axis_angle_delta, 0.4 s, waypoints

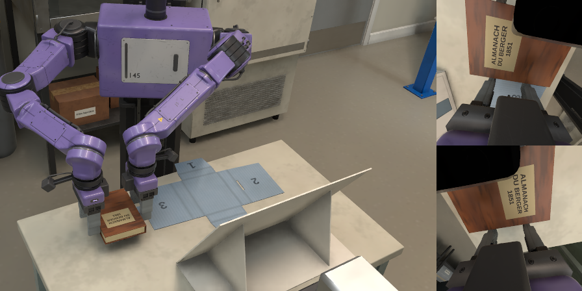R 612 -164 54, 0 0 -100, 93 37 0, 56. L 564 -40 55, 0 0 -100, -93 -37 0, 56. Camera 1600 -55 1010, -80 15 -58, 11 99 10

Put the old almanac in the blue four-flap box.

right position: -0.4 0.4 2.8; rotation: 0.45 -0.43 -0.78 0.3
left position: 0.0 -0.2 2.8; rotation: 0.09 -0.82 -0.56 0.5; gripper: 5.6
